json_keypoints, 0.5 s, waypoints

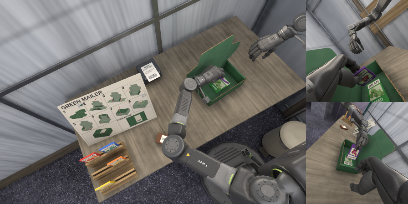R 491 -231 167, 1 7 -100, 27 96 7, 42, tips 15 19 125, 21 75 125, 4 75 125, -12 76 121, -27 78 109. L 511 -22 125, 6 -62 -78, -7 78 -62, 2, tips 15 -36 124, 24 -55 125, 5 -53 126, -10 -43 56, -22 -41 51. Base. Camera 178 430 1008, 39 -8 -92, -44 -89 -11
{"right": {"points": [489.4, -239.0, 286.7, 482.7, -260.4, 164.8, 499.1, -201.1, 169.1], "thumb": [15.0, 18.5, 124.6], "index": [20.9, 75.0, 125.5], "middle": [3.8, 75.3, 125.4], "ring": [-12.5, 75.7, 121.4], "little": [-27.4, 77.5, 109.1]}, "left": {"points": [504.0, 52.8, 218.9, 510.4, -13.1, 118.2, 512.0, -30.5, 132.1], "thumb": [14.8, -36.2, 124.4], "index": [23.9, -54.6, 125.1], "middle": [5.2, -52.6, 125.6], "ring": [-9.7, -43.0, 56.2], "little": [-21.8, -41.5, 51.2]}, "base": [0.0, 0.0, 0.000]}

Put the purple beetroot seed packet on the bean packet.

{"right": {"points": [489.3, -238.7, 286.6, 482.5, -260.4, 164.7, 499.1, -200.6, 169.0], "thumb": [15.5, 18.9, 124.2], "index": [21.0, 74.8, 125.4], "middle": [3.7, 75.7, 125.5], "ring": [-12.5, 75.3, 121.4], "little": [-27.4, 77.4, 109.1]}, "left": {"points": [505.2, 38.8, 176.1, 512.0, -30.3, 77.7, 513.4, -45.6, 90.5], "thumb": [14.4, -49.4, 119.8], "index": [22.9, -49.8, 123.3], "middle": [5.5, -44.9, 121.8], "ring": [-9.9, -42.4, 56.0], "little": [-21.4, -41.5, 51.2]}, "base": [0.0, 0.1, 0.000]}
